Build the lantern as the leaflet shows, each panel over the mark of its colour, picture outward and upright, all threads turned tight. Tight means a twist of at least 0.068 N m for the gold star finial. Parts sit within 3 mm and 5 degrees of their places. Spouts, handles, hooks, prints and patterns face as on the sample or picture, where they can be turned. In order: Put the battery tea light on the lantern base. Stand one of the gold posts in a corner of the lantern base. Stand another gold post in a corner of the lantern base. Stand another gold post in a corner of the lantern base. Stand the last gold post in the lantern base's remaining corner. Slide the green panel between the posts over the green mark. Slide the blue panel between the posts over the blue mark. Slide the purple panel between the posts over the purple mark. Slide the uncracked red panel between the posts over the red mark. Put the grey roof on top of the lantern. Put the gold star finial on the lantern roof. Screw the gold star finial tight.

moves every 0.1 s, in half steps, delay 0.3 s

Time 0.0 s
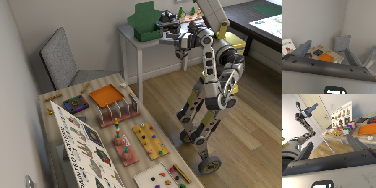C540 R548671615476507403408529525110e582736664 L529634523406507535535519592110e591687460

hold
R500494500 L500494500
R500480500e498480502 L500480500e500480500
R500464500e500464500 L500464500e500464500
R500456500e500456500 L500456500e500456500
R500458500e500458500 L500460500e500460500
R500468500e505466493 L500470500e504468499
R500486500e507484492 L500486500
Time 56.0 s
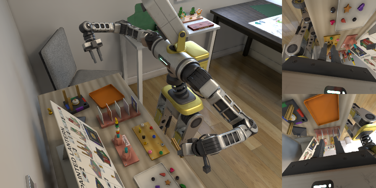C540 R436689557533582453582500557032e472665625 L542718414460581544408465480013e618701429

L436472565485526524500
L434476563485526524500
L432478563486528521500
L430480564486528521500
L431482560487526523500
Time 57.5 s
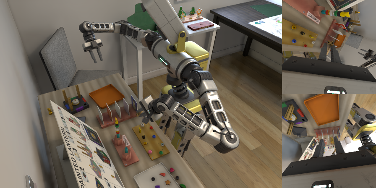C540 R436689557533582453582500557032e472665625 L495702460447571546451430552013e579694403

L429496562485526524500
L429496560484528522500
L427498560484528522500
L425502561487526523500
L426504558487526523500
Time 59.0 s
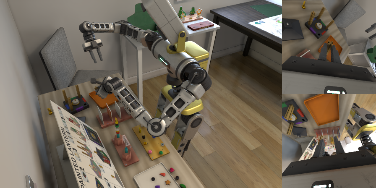C540 R436689557533582454582500557032e472665625 L435705511447560560547462579013e515699436

L433538531486524521500
L443540520487524523500
L457538509487524523500
L469530500489520517500
L481522498494514511500
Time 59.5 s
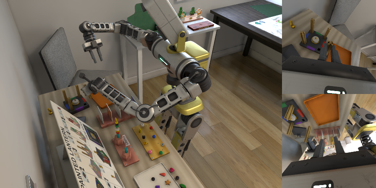C540 R436689557533582453582500557032e472665625 L416713522451559564572486568013e504693453

L492516500497508507500
L498514498
hold
L500502500
hold
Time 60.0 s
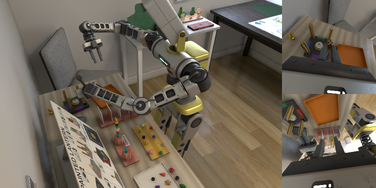C540 R436689557533582453582500557032e472665625 L411720523453557567582501557013e503692458

hold
L500502500
hold
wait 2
L502502500
L504504499500498500500
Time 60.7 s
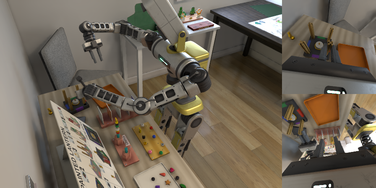C540 R436689557533582453582500557032e472665625 L410721523453557567582500557013e503692459

L504506497
L506508499500498498500
L504512499
L502516500
L500520500
L500528500
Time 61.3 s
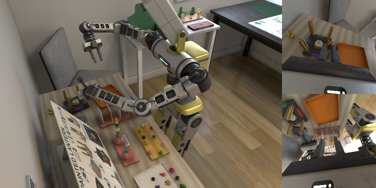C540 R436689557533582453582500557032e472665625 L412723523453558566581500558013e504694458

L500532500
L500532500
L500534500
L500542500
L500548500
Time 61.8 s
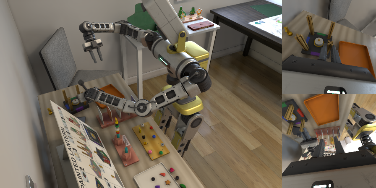C540 R436689557533582453582500557032e472665625 L412727523452557567581500558013e504696459

L500552500
L500554500
hold
hold
L500558500
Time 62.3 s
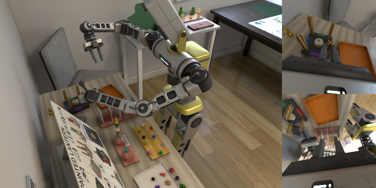C540 R437689557533582454582500557032e472665625 L412727523451554568581500558014e505697459

L500562500
hold
hold
hold
R495502497500496500492 L502544500
R499502494498490500500 L502526500
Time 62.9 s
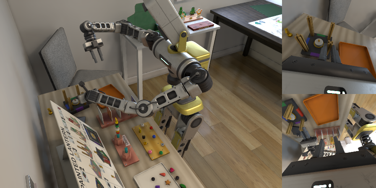C540 R437689557533582454582500557032e472665626 L411727523451553569582501558013e505697459

R509500486498480500500 L502514500
R520496479498472502500 L502504500492500493518
R525496472499466504500 L502502500
R529496471499462504500 L500496498
R531498471498462502500 L502490498
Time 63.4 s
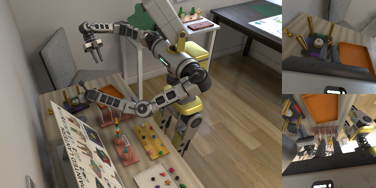C540 R439689554538582457573502568024e469666623 L412728523452556567581500558028e505697458

R529500471496462503500 L504480497
R529502471496462503500 L505464495
R529502473499462504500 L508450488
R529502473499462504500e477494470 L521440473
R527504472496462503500e480484474 L536436458
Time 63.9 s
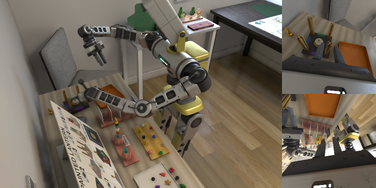C540 R447688546548583471544506590024e462669615 L412723522452557566581500558031e504695456

R527504472496462503500e480482472 L549438443e527500427
R527506472499462504500e479480470 L557442433e535504425
R527506472499462504500e482478471 L562450428
R527508472496462503500e480480465 L566454425
R525510472496462503500e480482465 L567462422
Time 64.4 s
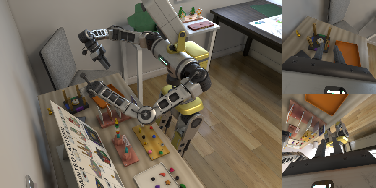C540 R454689539552585489508508599024e456665606 L423706510452558566581501559031e510693439

R525510474498462502500e484478463 L569466420e530502459
R525510474499462504500e484472463 L569470418e564496433
R523512475497464505500e486472462 L571476418e573486427
R523512473497464505500e487476460 L572476417e575490439
R523514473496462503500e488474453 L571478420
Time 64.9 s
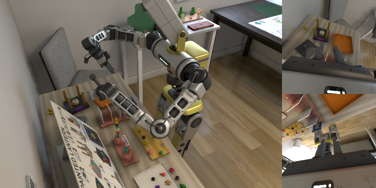C540 R461692531550586506471510595024e451659596 L441695488452558566581500558031e525693419

R521516473496462503500 L571482418
R521516475499462504500e490486453 L570484416
R521518475499462504500e492482453 L572486415
R521520475497462505500e494486452 L572488415
R519522475496462503500e496486454 L570490416
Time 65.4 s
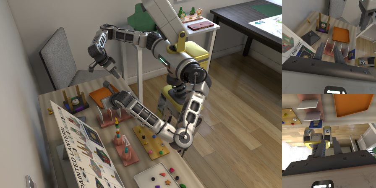C540 R468695524542588521439510579024e448653584 L460690465452558566581501559031e547690405

R517524476498464502500e498484453 L570492416
R515526476497464505500e498496453 L572494415
R516526478497462505500e499502455 L572496415
R516528478498462502500 L572496415
R514530479498462502500 L572498415
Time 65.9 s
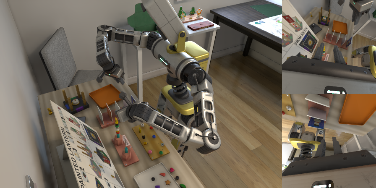C540 R473702517529590532415509551024e447650571 L480687442452558566581500558031e572684398

R512532481497462505500e502508461 L570502416
R511534483497462505500e506488462 L569504418500500498500
R509532484496462503500e507490464 L562504428
R505530487496462503500e506502468 L551504440
R504528489497464505500 L534504460
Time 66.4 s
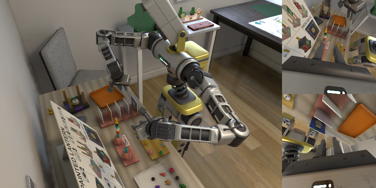C540 R476710512512592538402506517024e447650558 L500687418452558566581500558031e595669399

R502524491499464504500 L520504477
R501520494498462502500 L508502490
R501520494496462503500
R501520494497464505500 L500500500
R501518494499468504500
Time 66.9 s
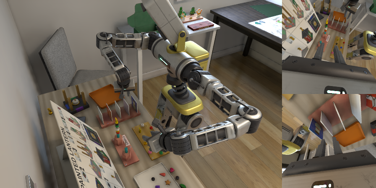C540 R477717509495592538402503481024e449652551 L508687408452558566581500558031e600657401

R501512494498478502500
R499508496498486500500
R500508498
R500510500500498500500
R500508500
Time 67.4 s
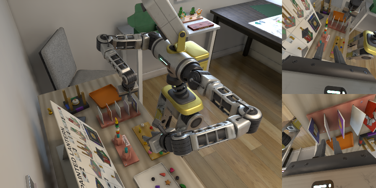C540 R478722507484593533410500456024e449653548 L508687408452558566581500558031e600657401

hold
hold
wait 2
R500508500
R500518500500502500500
R500526500
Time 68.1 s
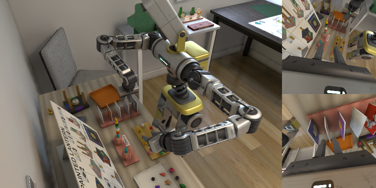C540 R478723507483593533411500455024e449654548 L508687408452558566581500558031e600657401

R500530498
R500524498
R500514500
hold
hold
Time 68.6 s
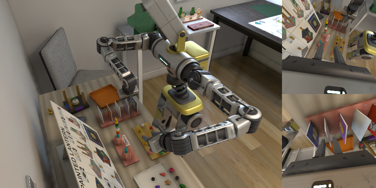C540 R477729507484593534410500456024e449657547 L508687408452558566581500558031e600657401

R502500500500500500476
hold
R500500500
hold
hold
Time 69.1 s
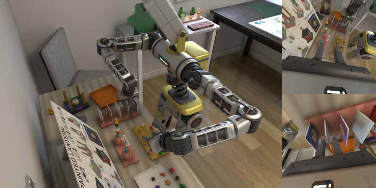C540 R478730507484593534410500456003e449658546 L508687408452558566581500558031e600657401

hold
R500490500
R500478500
R496458501500494500500
R490436502500484500500
R483422506500474500500
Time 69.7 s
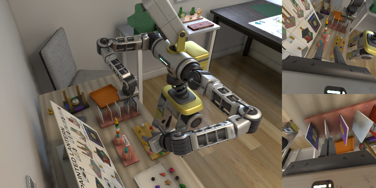C540 R478728507484593533410500456002e449657547 L508687408452558566581500558031e600657401

R473418510502466502500e506432527
R460420513502464502500e509422541
R450424515500462500500e508438556
R441432519500462500500e500466569
R431440523502462500500e499482572
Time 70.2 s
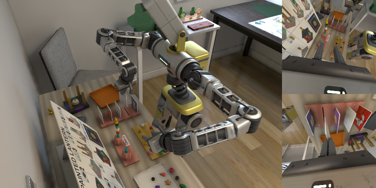C540 R471708509475593528424500435002e450641554 L508687408452558566581500558031e600657401

R425450524502462500500
R421458525500462500500
R418464528500460502500
R416468528500460502500
R416474528502462500500
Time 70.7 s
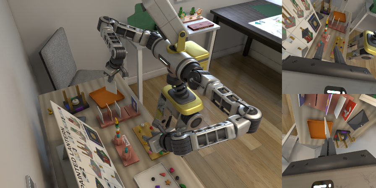C540 R452692515467593517452500412002e450636575 L508687408452558566581500558031e600657401

R414480528502462500500
R412486529500460502500
R412490529500460502500
R414496528500462500500
R414500528500462500500
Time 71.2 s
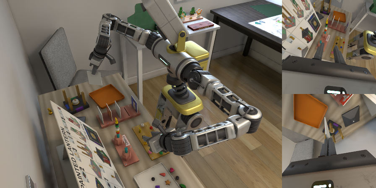C540 R429685523463593504488500401002e453640592 L508687408452558566581500558031e600657401

R414506528500460502500
R416512530500460502500
R418518529500460500500
R422526527500462500500
R437536519500462502500
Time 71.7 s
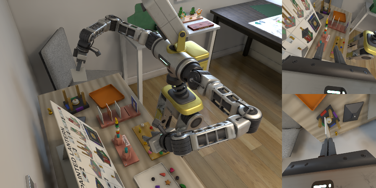C540 R405686531464593490524500403002e455646601 L508687408452558566581500558031e600657401

R454540514502464502500
R473532508502472502500
R488522502500482500500
R498514500500490500500
R500510500
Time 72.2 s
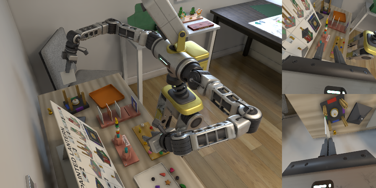C540 R389695537468593480554500416002e454652602 L508687408452558566581500558031e600657401

R500506500500500500500
R500504500
hold
hold
hold
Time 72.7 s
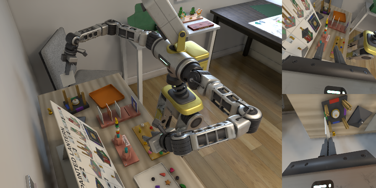C540 R389697537469593478558500418002e454653602 L508687408452558566581500558031e600657401

R504502497498500502500
R505504493495502505500
R506508491495502507500
R506512489495502507500
R503516493497500505500
R502516498
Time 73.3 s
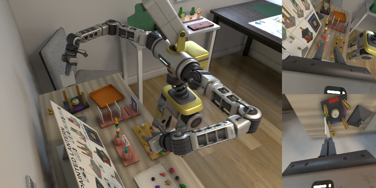C540 R390698536467591477557500418002e455654603 L508687408452558566581500558031e600657401

R500512500
R500508502
R503504504
R505502503
R500502500503500495500
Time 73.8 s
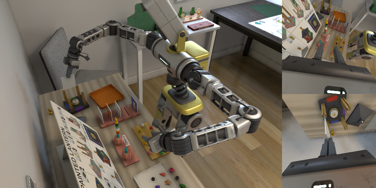C540 R390702534464590475557500418002e455655604 L508687408452558566581500558031e600657401

R497504496507500492500
R495504495507500492500
R495504497505500493500
R498502498
hold
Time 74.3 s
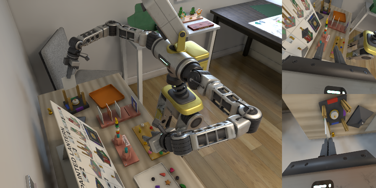C540 R390703534467592478557500418002e454655602 L508687408452558566581500558031e600657401

hold
R500510500
R500524500
R500544500
R498558498
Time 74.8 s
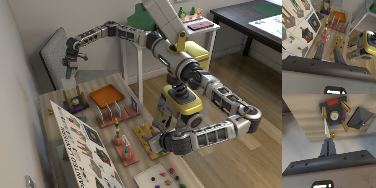C540 R390703534470593479557500418002e453655600 L508687408452558566581500558031e600657401

R498564498
R500562500
R500554500
R500542500
R500526500
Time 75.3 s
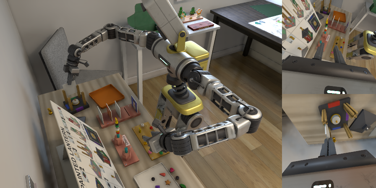C540 R389717534470593479557500418002e453661600 L508687408452558566581500558031e600657401

R500514500
hold
R500504500
hold
hold
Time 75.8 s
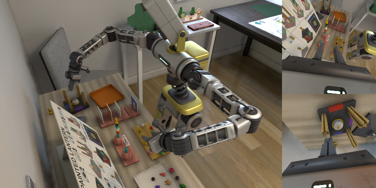C540 R389725534469593479557500418002e452663600 L508687408452558566581500558031e600657401

R500500500500500500500
hold
hold
hold
R500500500500500500522
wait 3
R500498500
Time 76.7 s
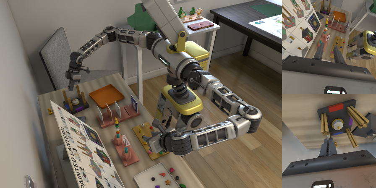C540 R389725534469593479557500418024e452663600 L508687408452558566581500558031e600657401

R500490500
R504478499500502498500
R516464497500508498500
R531458493500516500500
R551464489500526502500
R567472486500534500500
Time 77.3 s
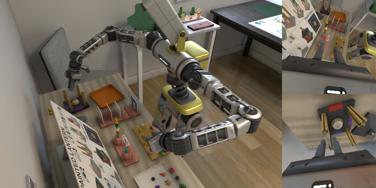C540 R390722534470593479556500417024e453661601 L508687408452558566581500558031e600657401

R577480486500538500500
R579488485500540500500
R580492483500540500500
R580492481500538500500
R580494483500538498500
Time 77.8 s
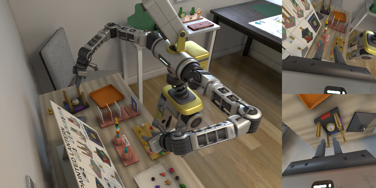C540 R407714530464593489530500405024e454658603 L508687408452558566581500558031e600657401

R583496485500540498500e487486466
R583498485500540500500
R582500483500538500500
R582502483500538498500
R582502483498540498500
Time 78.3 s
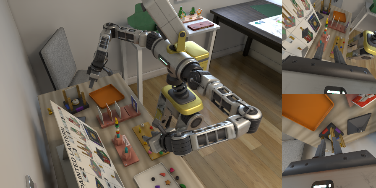C540 R429712526463593503493500400024e451655595 L508687408452558566581500558031e600657401

R582502483498540500500
R585506484500538500500e489484429
R584508482500538500500e494464424
R582508483500540500500e500468420
R583510485500540498500e507472419
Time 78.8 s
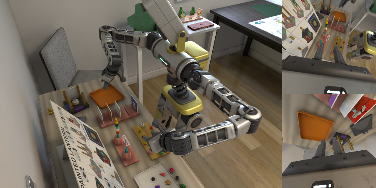C540 R452713521466593515458500409024e447654578 L508687408452558566581500558031e600657401

R583512485500540498500e510472422
R582518483500540498500
R578522483500538500500
R567526486498538500500
R551524489498534500500
